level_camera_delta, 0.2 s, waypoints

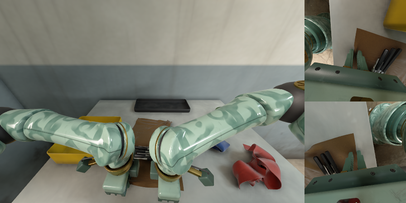R 41 391 137, 0 100 6, -8 6 -100, 12. L -82 391 148, 0 100 4, 9 -4 100, 13. Base. Head 0 32. Camera 1244, 0 52 85, 100 0 0

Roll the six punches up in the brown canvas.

R501501503500500500497 L500501504501500500497 B500500500 E499500
